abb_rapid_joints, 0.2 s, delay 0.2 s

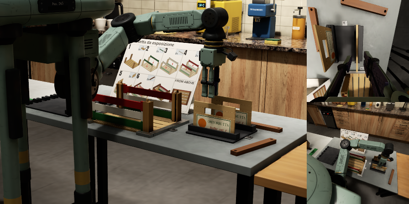R joints -19 112 76 105 65 97 -1, 581 -279 152, 0 1 -100, -100 -2 0, 33. Torso joints 589. Base. Camera -871 -1167 522, 77 60 -24, 62 -79 1
MoveAbsJ [-19.0,111.9,76.4,104.8,64.9,97.0,-1.0], vmax, fine, tool0;
g_MoveTo 33.0;
Set_torso [589.5];
Set_base [0.0,0.0,0.0];

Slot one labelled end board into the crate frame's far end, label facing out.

MoveAbsJ [-17.5,111.0,78.3,104.7,66.6,95.3,-1.5], vmax, fine, tool0;
Set_base [0.0,0.1,0.0];
